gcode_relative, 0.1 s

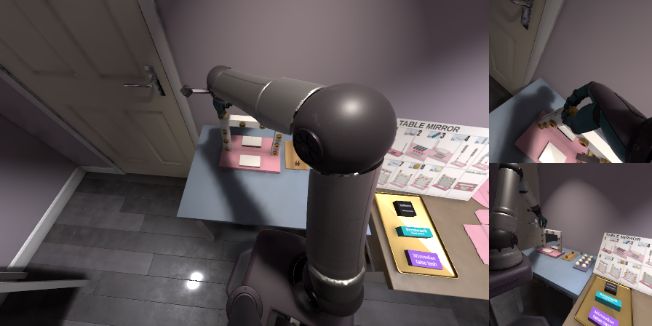R 463 454 259, -2 1 -100, 89 46 -2, 13, tips 21 37 122, 24 60 125, 6 70 126, -10 40 58, -22 41 53. Base. Camera 6 182 745, 49 19 -85, 36 -93 0

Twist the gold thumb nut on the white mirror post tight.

G91 G1 X-0.3 Y-1.1 Z0.7 A0.0 B0.0 C0.0 S24.4
M100 (thumb) -0.3 -4.2 0.1
M100 (index) 0.2 6.1 0.2
M100 (middle) 0.0 3.0 0.3
